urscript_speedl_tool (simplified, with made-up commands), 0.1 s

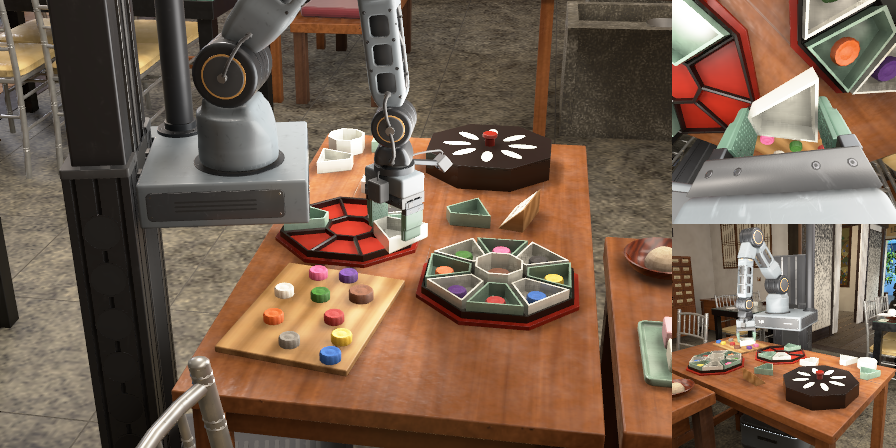R 85 738 1573, 1 100 0, 64 0 -77, 73. Base. Camera 834, -1 42 91, 100 2 0

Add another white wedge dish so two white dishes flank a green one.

speedl(in_tool([0.066, -0.234, 0.023, 0.01, -0.04, 0.37]), a=5)
rq_move(74)
set_base([0.000, 0.000, 0.00])
